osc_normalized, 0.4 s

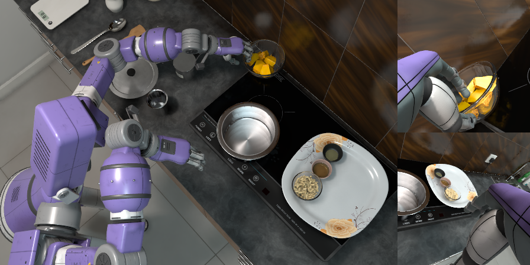R 413 75 412, 0 0 -100, 100 0 0, 96, tips 15 -12 123, 21 106 124, 4 106 125, -13 107 122. L 575 537 161, 36 7 -93, -91 -17 -37, 26, tips 15 -27 124, 21 -67 125, 4 -67 126, -12 -68 122. Camera 578 -305 1534, -10 37 -92, 100 6 -8

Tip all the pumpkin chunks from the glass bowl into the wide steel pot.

[0.000, 0.000, 0.000, 0.000, 0.000, 0.000, -1.00, 0.000, 0.000, 0.000, 0.000, 0.000, 0.000, 0.000, 0.000, 0.000, 0.000, 0.000, 0.000, 0.077, 0.014, -0.187, -0.004, 0.003, -0.002, 0.46, 0.000, 0.000, 0.000, 0.000, 0.000, 0.000, 0.000, 0.000, 0.000, 0.000, 0.000, 0.000]
